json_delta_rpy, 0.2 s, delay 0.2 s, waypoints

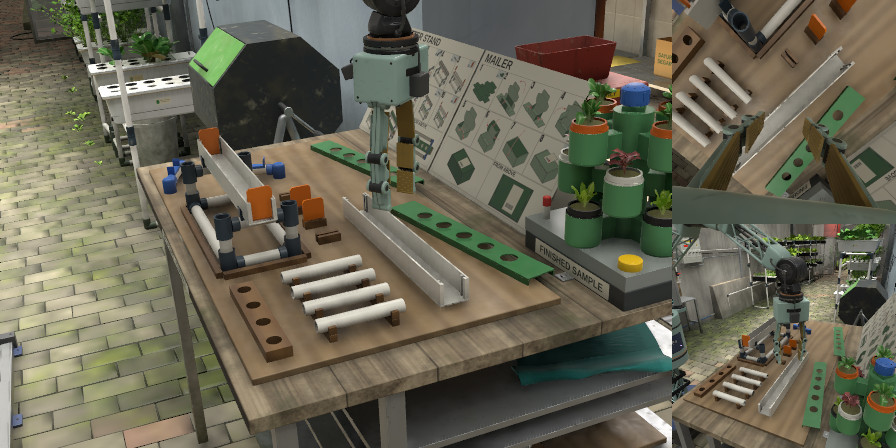R 987 -103 136, -2 1 -100, 79 61 -1, 77. Base. Camera 476 -1287 628, 29 87 -39, 93 -35 -7

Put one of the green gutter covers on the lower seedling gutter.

{"arm": {"position": {"x": 69.6, "y": -10.1, "z": -30.6}, "rotation": {"roll": -0.4, "pitch": -1.2, "yaw": -17.4}}}
